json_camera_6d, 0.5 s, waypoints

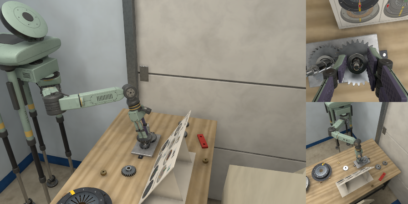R -46 165 1396, 31 89 33, -41 44 -80, 34. Base. Camera 925, -2 -88 -48
{"arm": {"position": [-0.046, 0.165, 1.396], "rotation": [0.858, -0.108, -0.501, -0.411, 0.440, -0.799], "gripper": 0.034}, "base": [0.000, 0.000, 0.000]}

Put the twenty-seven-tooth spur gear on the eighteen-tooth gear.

{"arm": {"position": [-0.046, 0.186, 1.408], "rotation": [0.858, -0.108, -0.502, -0.411, 0.440, -0.798], "gripper": 0.021}, "base": [0.000, 0.000, 0.000]}
